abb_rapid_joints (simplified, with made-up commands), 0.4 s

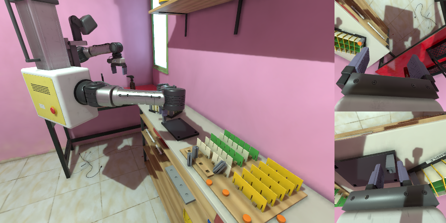R joints 90 75 -99 119 86 -82 81, 418 -382 92, 0 1 -100, 59 81 1, 34. L joints 113 19 -87 99 113 -97 82, 449 12 336, 0 0 -100, 0 100 0, 94. Torso joints 218. Base. Camera -442 -883 557, 80 44 -41, 48 -88 -1
T_ROB_R: MoveAbsJ [90.2,74.9,-99.2,119.2,86.1,-81.8,80.8], v10, fine, tool0;
T_ROB_R: g_MoveTo 34.5;
T_ROB_L: MoveAbsJ [112.6,19.0,-86.6,99.0,112.9,-96.9,82.1], v10, fine, tool0;
T_ROB_L: g_MoveTo 94.0;
Set_torso [218.4];
Set_base [0.0,0.0,0.0];

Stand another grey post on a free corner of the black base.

T_ROB_R: MoveAbsJ [94.1,82.8,-95.1,122.9,90.3,-88.6,70.2], v200, fine, tool0;
T_ROB_R: g_MoveTo 37.5;
T_ROB_L: MoveAbsJ [112.5,19.0,-86.6,99.1,113.0,-96.9,82.2], v10, fine, tool0;
